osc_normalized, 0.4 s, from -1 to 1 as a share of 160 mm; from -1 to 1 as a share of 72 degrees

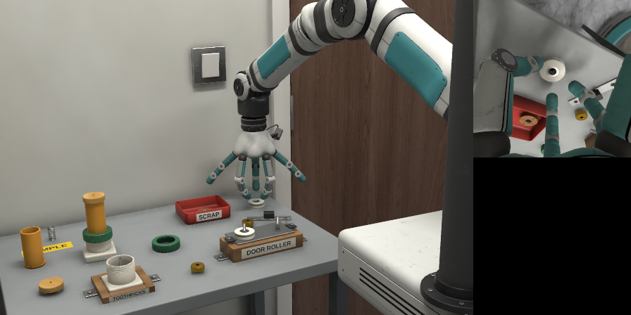R 718 109 41, 0 0 -100, -91 41 0, 47, tips 0 -32 147, 112 -37 129, 19 26 147, -19 25 146, -112 -37 129. Base. Camera -524 627 499, 90 -34 -27, -36 -93 -3

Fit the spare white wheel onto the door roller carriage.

[-0.003, -0.007, -0.146, 0.000, 0.000, 0.000, 0.41, 0.000, 0.000, 0.000, 0.000, 0.000, 0.000, 0.000, 0.000, 0.000, 0.000, 0.000, 0.000, 0.000, 0.000, 0.000, 0.000, 0.000, 0.000]
